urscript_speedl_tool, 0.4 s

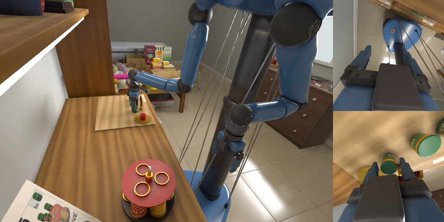R -173 592 991, 0 100 0, 7 0 100, 62. L 278 514 477, 0 100 0, -45 0 89, 94. Base. Camera 645, 4 53 85, 100 -8 0

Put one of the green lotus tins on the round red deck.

speedl(in_tool([0.000, 0.000, 0.000, 0.00, 0.00, 0.00]), a=5) # right
rq_move(171) # right
speedl(in_tool([0.000, 0.000, 0.000, 0.00, 0.00, 0.00]), a=5) # left
rq_move(0) # left
set_base([0.000, 0.000, 0.000])
